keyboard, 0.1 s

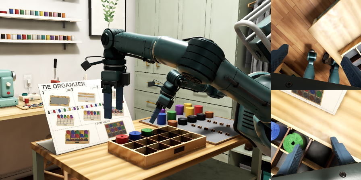R 85 337 1309, -44 89 8, 16 -2 99, 60. L -61 201 875, 0 100 0, 21 0 98, 110. Base. Camera 443, 0 16 99, 100 -2 0

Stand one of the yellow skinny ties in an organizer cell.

R> d10 f1 w21 e2
